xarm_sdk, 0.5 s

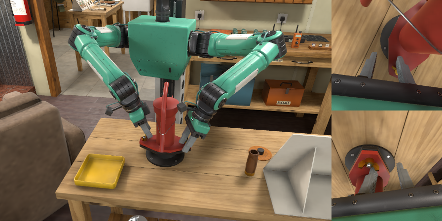R 649 135 78, -19 36 -91, -88 -47 0, 41. L 690 288 79, 19 -38 -91, -89 -46 0, 41. Base. Camera 1452 444 677, -83 -25 -51, -29 96 1
right.set_servo_cartesian([649.0, 135.4, 77.6, 179.9, 24.4, -62.1])
right.set_gripper_position(314)
left.set_servo_cartesian([689.9, 287.8, 78.7, 179.8, -24.9, -62.6])
left.set_gripper_position(314)
base.move(0.0, 0.0, 0.0)

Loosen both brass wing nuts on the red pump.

right.set_servo_cartesian([671.6, 108.7, 77.4, 179.6, 24.4, -79.2])
right.set_gripper_position(309)
left.set_servo_cartesian([667.3, 314.7, 77.9, 180.5, -25.0, -79.6])
left.set_gripper_position(308)
base.move(0.0, -0.1, 0.0)
